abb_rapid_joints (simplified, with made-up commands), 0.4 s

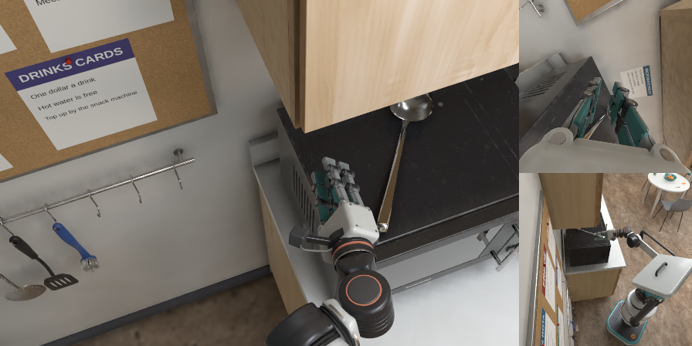R joints 28 -10 100 71 62 41, 593 -57 1294, 81 52 -28, 49 -32 81, 24. Torso joints 15. Camera 155 -190 2113, 42 26 -87, 43 -90 -6
MoveAbsJ [27.7,-10.2,100.1,71.5,61.7,41.4], v10, fine, tool0;
g_MoveTo 23.8;
Set_torso [15.1];

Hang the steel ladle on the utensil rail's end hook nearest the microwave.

MoveAbsJ [36.2,2.8,100.8,73.3,80.5,24.7], v200, fine, tool0;
